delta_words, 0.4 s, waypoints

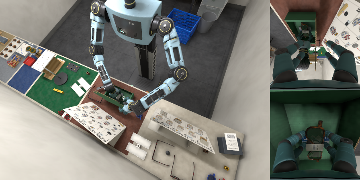R -290 1073 355, 0 100 0, 46 0 89, 44, tips 19 -30 131, 19 30 131, -19 30 131, -19 -32 131. L -172 871 211, -51 82 27, -46 0 -89, 58, tips 19 37 131, 19 -37 131, -19 -37 131, -19 37 131. Base. Camera 1112, -10 93 35, 99 11 0

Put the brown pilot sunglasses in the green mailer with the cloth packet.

R left 2 away 1 tipaway 0 close 15t500506499i500490498m500490498r500510498 L left 1 away 1 tipaway 0t500500500i500499500m500500500r500500500 B500500500
